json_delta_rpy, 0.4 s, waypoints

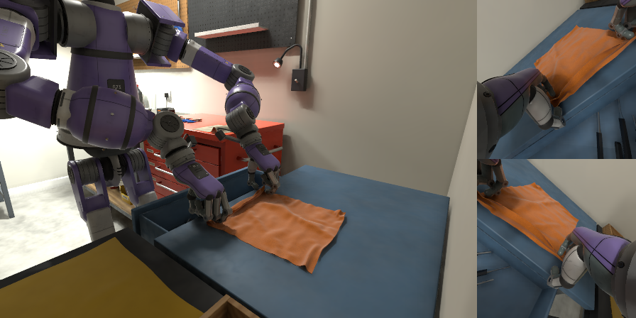R 484 -32 860, 0 0 -100, 99 14 0, 16, tips 17 25 107, 17 69 107, 7 43 73, -10 40 66. L 483 175 861, 0 0 -100, -100 8 0, 16, tips 17 -26 106, 17 -69 108, 7 -44 73, -10 -40 66. Base. Camera 865 -380 1156, -62 73 -28, 76 65 1

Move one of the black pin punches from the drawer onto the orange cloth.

{"right": {"position": {"x": -2.1, "y": -7.7, "z": 9.9}, "grip": 0.15, "thumb": {"thumb_x": -0.3, "thumb_y": 0.2, "thumb_z": -0.7}, "index": {"index_x": -0.2, "index_y": 0.1, "index_z": 0.4}, "middle": {"middle_x": 0.0, "middle_y": 0.1, "middle_z": 1.0}, "ring": {"ring_x": 0.0, "ring_y": 0.0, "ring_z": 0.4}}, "left": {"position": {"x": -0.8, "y": 7.3, "z": 9.8}, "grip": 0.17, "thumb": {"thumb_x": 0.0, "thumb_y": 0.4, "thumb_z": 0.0}, "index": {"index_x": 0.1, "index_y": 0.7, "index_z": -0.3}, "middle": {"middle_x": 0.0, "middle_y": 0.3, "middle_z": 1.8}, "ring": {"ring_x": 0.0, "ring_y": -0.1, "ring_z": 0.3}}, "base": {"forward": 0.2, "left": 0.1, "turn_left": 0.0}}
